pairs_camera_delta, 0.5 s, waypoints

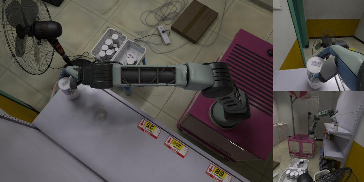R -274 -28 868, -52 56 64, -51 -81 29, 48, tips 13 11 105, 20 71 105, 5 71 105, -8 35 47, -18 35 42. Camera 2000, -3 -31 -95

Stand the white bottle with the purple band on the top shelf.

position x=+1 y=+4 z=+12 grip=-15 thumb thumb_x=+2 thumb_y=+23 thumb_z=-5 index index_x=-1 index_y=-14 index_z=-1 middle middle_x=+0 middle_y=-12 middle_z=-2 ring ring_x=+0 ring_y=+0 ring_z=+0 little little_x=+0 little_y=+0 little_z=+0
